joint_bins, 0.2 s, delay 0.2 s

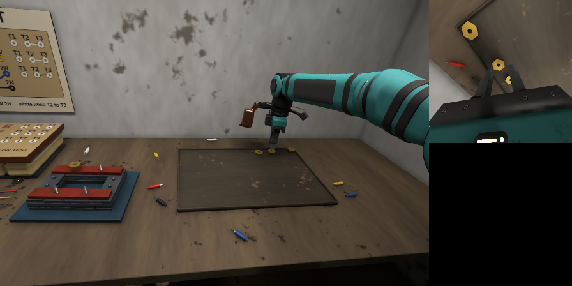R joints -17 22 80 0 78 -71, 836 236 58, 0 0 -100, -100 4 0, 35. Camera 53 405 465, 87 6 -48, 11 -99 7

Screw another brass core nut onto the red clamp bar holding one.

128 128 128 128 128 128 81
